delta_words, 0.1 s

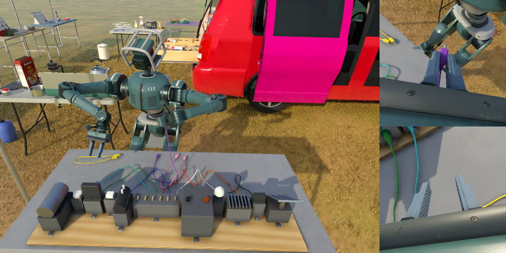R -487 770 955, -18 77 -61, -96 -1 27, 42. L -136 619 1055, -46 54 70, 84 0 55, 12. Base. Camera 894, 1 52 85, 100 -2 0

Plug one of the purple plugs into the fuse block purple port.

R right 0 L left 6 up 53 near 15 tipaway 3 ccw 6 tipleft 2 close 12 B500500500
